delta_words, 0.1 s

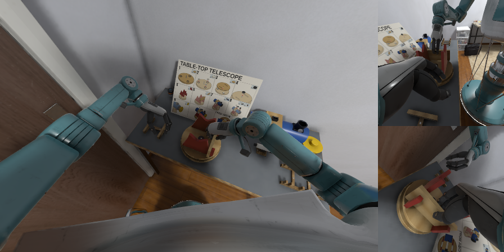R 115 539 301, 4 98 19, -93 -4 37, 9, tips 15 34 124, 24 58 125, 6 57 126. L -127 512 316, 7 82 -57, -99 0 -13, 30, tips 15 -24 124, 24 -69 125, 6 -69 125. Base. Camera 654, 0 83 56, 100 0 0

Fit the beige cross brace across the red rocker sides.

R down 1 tipaway 0 open 2t500500500i500502500m500502500 L right 0 open 1t500500500i500500500m500500500 B500500500
